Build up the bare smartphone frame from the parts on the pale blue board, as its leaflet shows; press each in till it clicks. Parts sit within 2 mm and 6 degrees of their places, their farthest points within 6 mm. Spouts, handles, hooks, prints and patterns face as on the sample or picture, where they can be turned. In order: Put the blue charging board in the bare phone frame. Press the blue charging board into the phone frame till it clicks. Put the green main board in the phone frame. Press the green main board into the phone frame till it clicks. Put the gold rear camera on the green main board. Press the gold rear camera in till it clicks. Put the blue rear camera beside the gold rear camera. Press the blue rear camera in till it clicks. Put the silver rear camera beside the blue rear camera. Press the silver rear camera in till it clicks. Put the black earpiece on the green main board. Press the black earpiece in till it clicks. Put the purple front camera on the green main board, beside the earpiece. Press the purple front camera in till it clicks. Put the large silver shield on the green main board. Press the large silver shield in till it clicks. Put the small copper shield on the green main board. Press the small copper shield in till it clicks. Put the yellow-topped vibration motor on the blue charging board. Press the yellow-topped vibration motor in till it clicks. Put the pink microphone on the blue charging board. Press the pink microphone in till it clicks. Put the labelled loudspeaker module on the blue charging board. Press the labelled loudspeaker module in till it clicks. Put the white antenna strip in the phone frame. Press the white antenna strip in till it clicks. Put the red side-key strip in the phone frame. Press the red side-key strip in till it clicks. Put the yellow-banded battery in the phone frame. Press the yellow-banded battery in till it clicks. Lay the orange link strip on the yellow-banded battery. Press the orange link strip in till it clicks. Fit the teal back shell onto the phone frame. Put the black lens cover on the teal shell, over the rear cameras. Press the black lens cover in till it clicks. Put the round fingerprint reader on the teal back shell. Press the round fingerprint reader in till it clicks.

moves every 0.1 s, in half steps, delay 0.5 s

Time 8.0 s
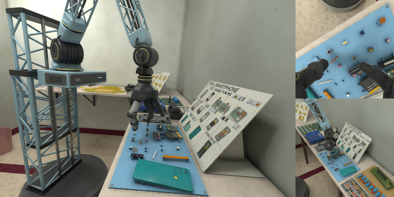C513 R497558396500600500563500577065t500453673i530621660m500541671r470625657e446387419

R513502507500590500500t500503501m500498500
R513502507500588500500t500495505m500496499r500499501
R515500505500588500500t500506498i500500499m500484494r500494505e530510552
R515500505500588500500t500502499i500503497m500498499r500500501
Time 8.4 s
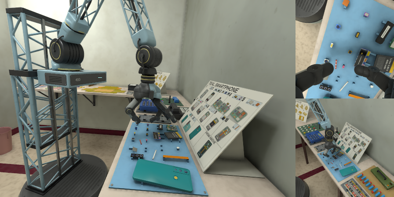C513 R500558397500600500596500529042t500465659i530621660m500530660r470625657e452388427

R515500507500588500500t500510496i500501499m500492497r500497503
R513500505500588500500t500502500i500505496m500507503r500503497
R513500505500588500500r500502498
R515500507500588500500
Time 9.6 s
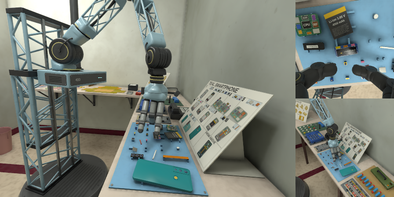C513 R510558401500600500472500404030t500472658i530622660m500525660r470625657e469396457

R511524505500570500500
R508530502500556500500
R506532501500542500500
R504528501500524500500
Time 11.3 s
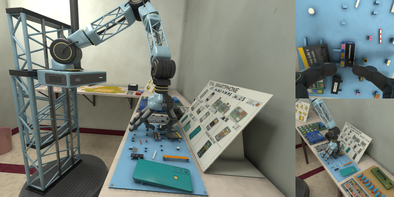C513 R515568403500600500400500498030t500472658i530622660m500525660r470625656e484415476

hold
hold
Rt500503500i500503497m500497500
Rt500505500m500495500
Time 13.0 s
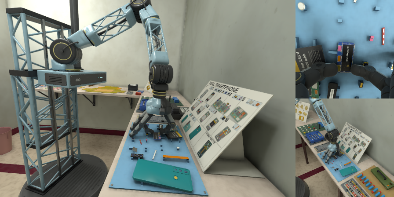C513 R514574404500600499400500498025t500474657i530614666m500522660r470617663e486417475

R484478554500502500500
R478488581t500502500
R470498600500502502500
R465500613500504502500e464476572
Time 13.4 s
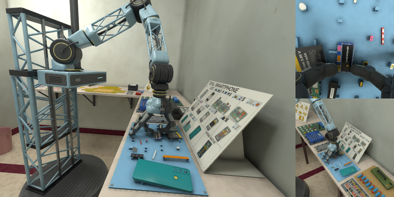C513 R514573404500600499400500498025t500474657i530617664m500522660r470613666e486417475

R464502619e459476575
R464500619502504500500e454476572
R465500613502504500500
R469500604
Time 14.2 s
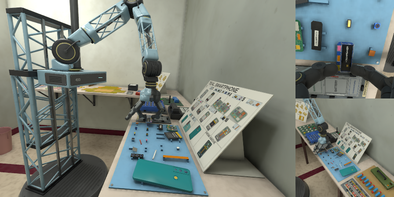C513 R504569437500600499400500501024t500474658i530618663m500522660r470613666e471405499

R498510508
R500504502
hold
hold
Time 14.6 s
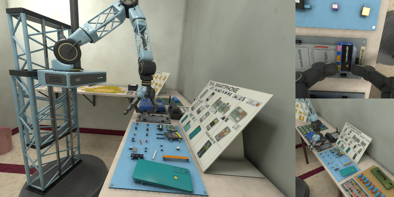C513 R498569458500600499400500503024t500474658i530618663m500522660r470613666e463402509

hold
R496508499500498500500
R494514499500496500500
R497512497
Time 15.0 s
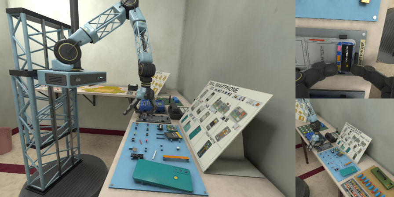C513 R497572463499600499400499503024t500474658i530618663m500522660r470613666e464403511

R498508498
R500504500
hold
hold
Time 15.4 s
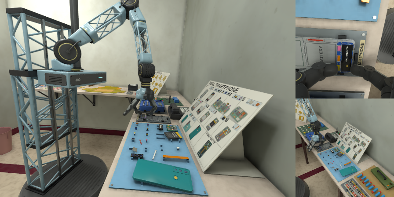C513 R497573463499600499400499502024t500474658i530618663m500522660r470613666e464403510

hold
Rt500501499m500499500
Rt500500499m500499500
Rt500499500m500501500
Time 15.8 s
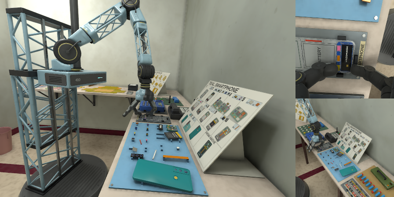C513 R497574462499600499400499501024t500474658i530618663m500522660r470613666e465404509

Rt500499500
Rt500498500m500502500
Rm500503500
Rt500497501
Rm500503501
Rt500497501m500501501
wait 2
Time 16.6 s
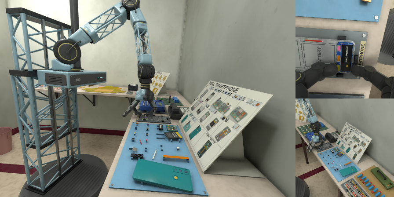C513 R497574462499600499400499501026t500473657i530618663m500522659r470613666e465404510

hold
hold
hold
hold
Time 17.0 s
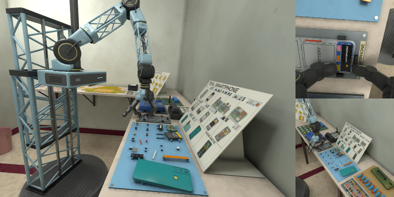C513 R497574462499600499400499501030t500472657i530618663m500525660r470613666e465404509

R500496500
R498492500
R495492495500498502500t500501501i500502498r500504497
R490496492501498504500t500502500i500504496m500501500r500507494
R482498488500500508500i500505495r500509493
R475498482499502512500i500505496r500507494
R473498482499500514500r500505496e508520518
R477500485499500512500i500505496e509520516
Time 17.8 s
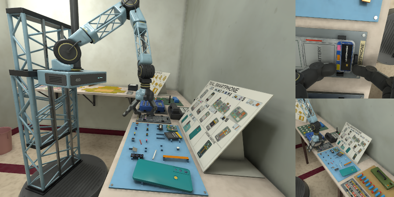C513 R496574462499600499400499501031t500470658i530618663m500525660r470613666e465403510

R486506491500500508500i500505496
R495510495
R500512500
R498516500
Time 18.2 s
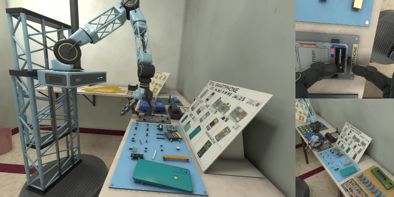C513 R493573460494600500400494501031t500472658i530618663m500526660r470622659e465404510

R498520500
R498522500t500498503
Rt500497504
Rt500496505
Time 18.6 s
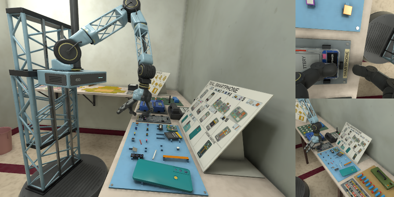C513 R489573458488599500401488501030t500473657i530623658m500526660r470624657e467407512

Rt500495506
Rt500494507
R496516501t500491507m500502500
R496506501t500486507m500505500
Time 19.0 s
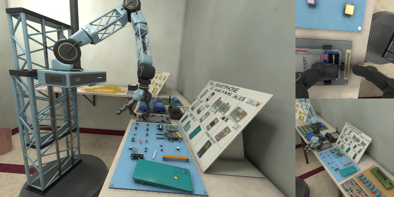C513 R490574458489599500401489501028t500475655i530624657m500526660r470624657e468407511

R498492498t500485507m500505500
R513472488t500485506
R530456476500500502500t500489504
R553462454500500498500t500498499
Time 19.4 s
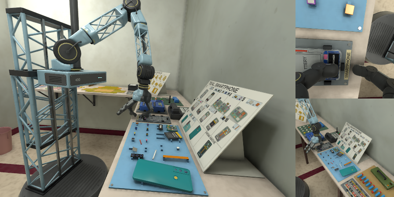C513 R490574458490600500400490501027t500475655i530624657m500526660r470624657e467407511

R574480432501502496500t500505497
R589496419501502496500t500507496e549532462
R594498418499502494500e552538458
R592500418500500492500e550536451
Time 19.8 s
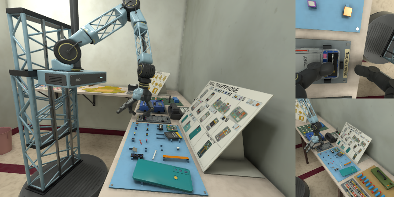C513 R490571457489599500401489501044t500463661i530624657m500530660r470624657e466406511

R592500418500500492500
R585500422500502492500
R574500432500502492500
R559506447
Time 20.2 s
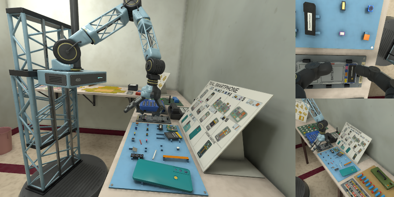C513 R502566446491600500400491502046t500462660i530625657m500531660r470624657e471408505

R545512463499500496500
R527514479499500496500
R510512490
hold
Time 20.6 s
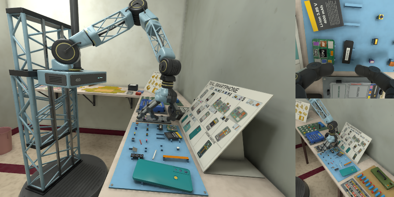C513 R525566425495600500400495503042t500466658i530625657m500531660r470624657e481416495

R500502500
R500500500
hold
hold
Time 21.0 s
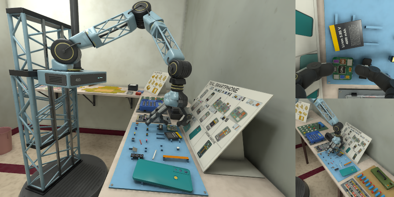C513 R535568416498600500400498503042t500466658i530625657m500531660r470624657e487422488

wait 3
R500510500
R500520500
R502522500
R502518500
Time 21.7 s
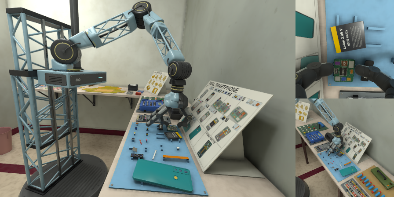C513 R535569416499600500400499503042t500466658i530625657m500531660r470624657e487422487

R500512500
R500506500
R500504500t500497501m500499500
Rt500498501i500497502m500497500r500497503
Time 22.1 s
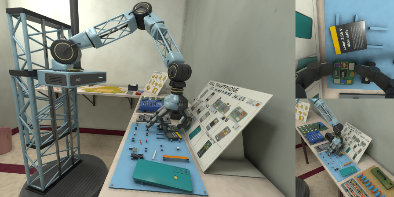C513 R535572416499600500400499503042t500466658i530625657m500531660r470624657e488423487

Ri500495504r500494505
Rt500501499i500494505m500499500r500495504
Ri500495504m500497500r500498502
Ri500495504m500496500r500497503
Ri500496503r500496503
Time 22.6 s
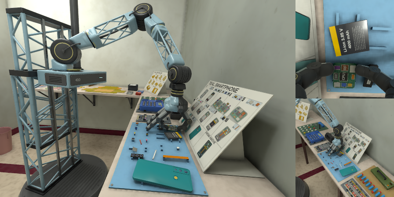C513 R535574416499600500400499503042t500466658i530625657m500531660r470624657e489425486

Ri500497502r500499501
Ri500498502r500499500
Ri500498501r500499500
Rr500499501
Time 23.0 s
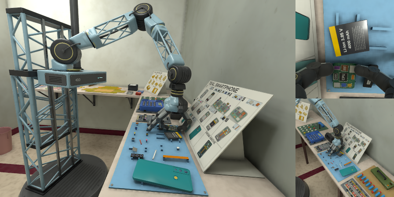C513 R535574416499600500400499503041t500465658i530619661m500530659r470619662e489425486

R500500500r500497502
R500492500
R499484504r500499500
R493476521r500499500
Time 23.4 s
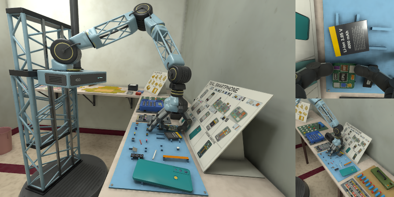C513 R535574416498600500400498503041t500465658i530615665m500529659r470616664e489425486

R489472541e479478538
R481480569499500504500
R474494593
R471500602501500504500
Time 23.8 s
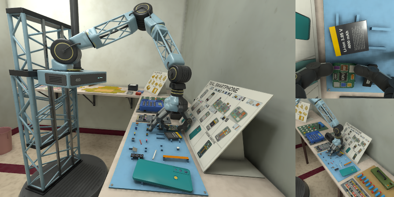C513 R535573416499600500400499503041t500465658i530613666m500529660r470613666e489425486

R471502596501500506500
R477508577
R483512558
R489512532502500502500
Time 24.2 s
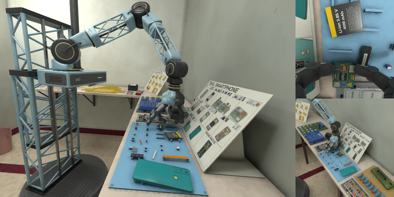C513 R532568428497600500400497503041t500465658i530613666m500529660r470612666e485420494

R495510515
hold
hold
R500500500
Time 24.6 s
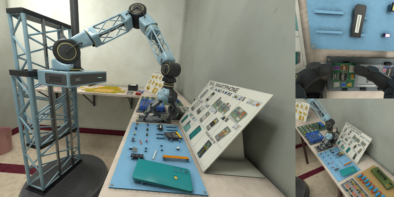C513 R527569445495600499400495503041t500465658i530613666m500529660r470612666e478417507

hold
R500502500
R500508498
R500514498
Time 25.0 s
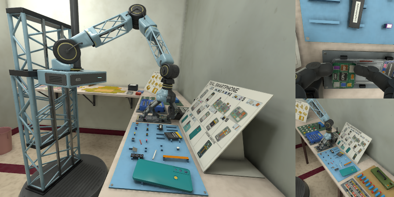C513 R526571450494600500400494503041t500465658i530613666m500529660r470612666e477418510

R500514500
R500510500
hold
hold
Rt500501500
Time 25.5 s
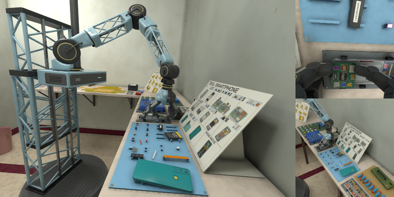C513 R526572450494600500400494503041t500465658i530613666m500529660r470612666e478418509

Rm500499499
Rt500499500m500501500
hold
Rt500498500m500501500
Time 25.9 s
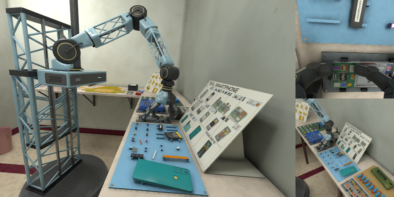C513 R526574450494600500400494503041t500465657i530613666m500529661r470612666e478420509

Rt500498500m500502500
Rt500497500m500502500
hold
Rt500497501
Rt500500501i500504497m500502500r500504497
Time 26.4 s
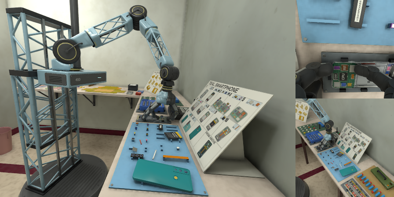C513 R526574450494600500400494503043t500464657i530613666m500530661r470612666e478420509

Rt500502501
R500494500i500503498
R498490502t500502500i500504498r500504498
R495492505i500505496r500506496e491498512
R490496510t500501500i500505496r500506496e491500514
R480500518500500502500t500501500i500503497m500500499r500504496e489494514
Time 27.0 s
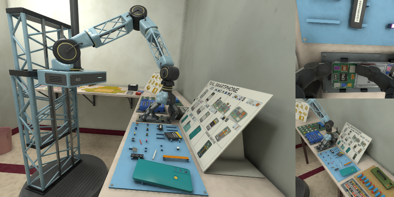C513 R526574450494600500400494503047t500462657i530615664m500532661r470614665e479420509

R471500522r500503497
R468502524t500501500r500502498
R472502525i500505496
R484508517r500501499
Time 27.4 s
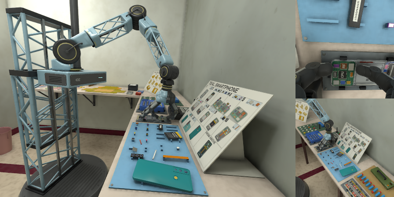C513 R525573450494600500400494503046t500464658i530621661m500533661r470619662e478419510

R495514505i500505496
R498516498
R498518498
R496524499t500499502
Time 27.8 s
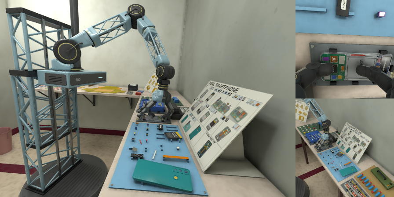C513 R519573455493600500400493503045t500465658i530620662m500533660r470624657e475417513

R496528499t500498503i500502498
R496528499t500498504
Rt500497505
Rt500497506
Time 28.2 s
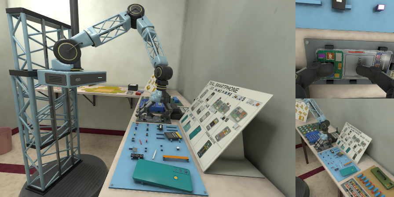C513 R518574457494600500400494503043t500466656i530624658m500533660r470624657e474416513

Rt500497506m500500502
R496524499t500501505i500502498m500499502
R496514499t500505503m500496501
R497498497t500508502m500492500
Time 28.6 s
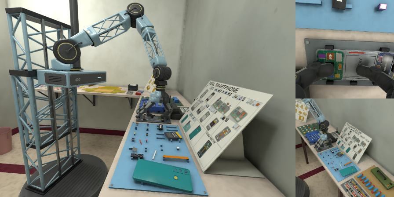C513 R518575457497600500400497503043t500467655i530623659m500533659r470624657e474415512

R492476488t500511502m500490500
R489456473t500498500m500489500
R485456439t500495500m500489500e497478477
R477472409t500499499i500502498m500499499r500499501
R473488390500500500500t500504499i500499500m500501499r500496504
